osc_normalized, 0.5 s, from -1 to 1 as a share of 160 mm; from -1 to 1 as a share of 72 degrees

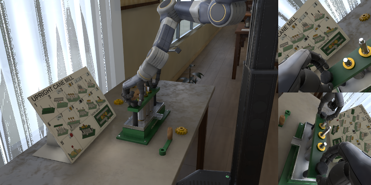R 372 -20 171, 1 -1 -100, 57 82 0, 30, tips 15 23 124, 24 69 125, 6 67 125, -10 40 66, -21 39 59. L 431 208 172, 0 0 -100, -96 30 0, 32, tips 14 -22 125, 24 -71 125, 6 -67 126, -10 -40 66, -22 -39 60. Base. Camera 241 1200 622, 15 -91 -37, -99 -15 -3

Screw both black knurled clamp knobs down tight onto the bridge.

[0.002, 0.000, -0.001, -0.003, 0.001, -0.432, 0.81, 0.020, 0.181, -0.059, -0.011, -0.083, -0.025, -0.006, -0.077, -0.036, 0.000, -0.001, -0.033, 0.006, 0.009, -0.030, 0.000, 0.003, 0.002, -0.003, 0.002, -0.490, 0.80, 0.011, -0.175, -0.060, -0.013, 0.087, -0.023, -0.006, 0.074, -0.042, -0.003, 0.000, -0.033, 0.010, -0.003, -0.026, 0.000, 0.000, 0.000]
